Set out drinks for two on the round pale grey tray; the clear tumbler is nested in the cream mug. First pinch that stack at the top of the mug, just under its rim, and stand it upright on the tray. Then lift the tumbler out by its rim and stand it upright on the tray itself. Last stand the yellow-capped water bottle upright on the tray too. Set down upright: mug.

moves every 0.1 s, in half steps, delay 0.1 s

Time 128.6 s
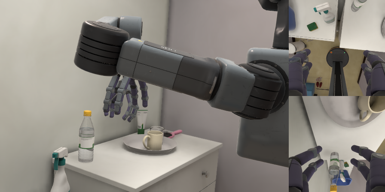C509 R472589651480593470583500444084t522448675i522552676m478552675r478448675e583531631 L487557554500600500551500586151t522588676i522412676m478412676r478588676e475505449

R453502452
R469500469500502500500
R487500487
R496500496498500502500
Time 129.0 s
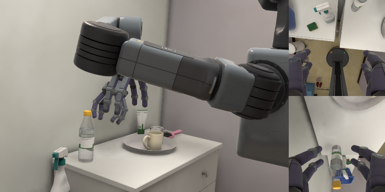C509 R461590641479593470582500443084t522448675i522552676m478552675r478448675e575532627 L486557554500600500551500586151t522588676i522412676m478412676r478588676e475505449

hold
hold
R493506487
R481512472
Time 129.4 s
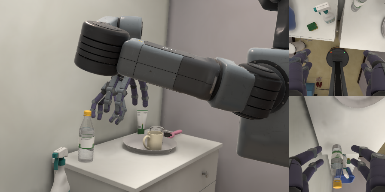C509 R460590641478593469582500443084t522448675i522552676m478552675r478448675e575532627 L487557554500600500551500586151t522588676i522412676m478412676r478588676e475505449

R469520453
R460526442
R456532434
R456530436
